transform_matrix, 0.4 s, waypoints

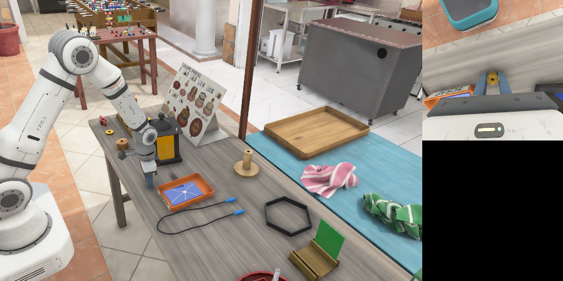R 496 64 15, 0 0 -100, 25 97 0, 24. Camera 122 -787 810, 52 66 -55, 80 -60 4
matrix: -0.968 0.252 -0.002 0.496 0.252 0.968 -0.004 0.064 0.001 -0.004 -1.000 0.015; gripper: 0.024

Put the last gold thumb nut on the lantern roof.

matrix: -0.978 -0.209 -0.004 0.527 -0.209 0.978 -0.012 0.077 0.006 -0.011 -1.000 0.132; gripper: 0.000
